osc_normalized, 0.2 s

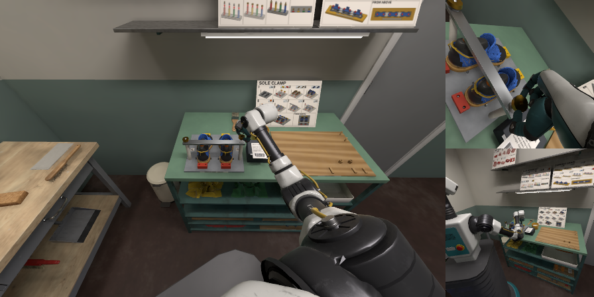R 543 -432 169, 0 0 -100, 100 -1 0, 14, tips 16 26 106, 17 66 108, 7 45 63, -10 43 56, -22 42 51. Base. Head -30 45. Camera 61 -45 710, 61 -35 -71, -50 -87 0

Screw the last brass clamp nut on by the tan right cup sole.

[0.009, -0.001, 0.009, 0.000, 0.000, 0.000, 0.99, 0.000, 0.000, 0.000, 0.000, 0.000, 0.000, 0.000, 0.000, 0.000, 0.000, 0.000, 0.000, 0.000, 0.000, 0.000, 0.000, 0.000, 0.000, 0.000, 0.000]
